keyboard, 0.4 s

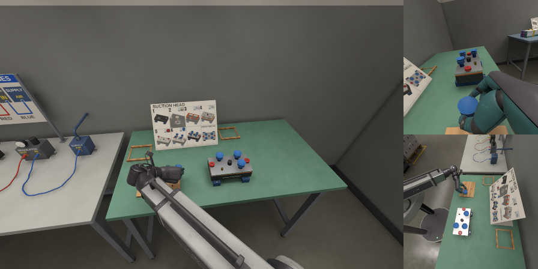R -119 657 527, 12 69 72, 98 0 -17, 17, tips 15 21 122, 15 72 123, 7 35 84, -8 31 76, -18 32 68. Base. Camera 1612, 0 63 77, 100 0 0

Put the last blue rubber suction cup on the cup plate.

> d91 r20 s6 e11 x15
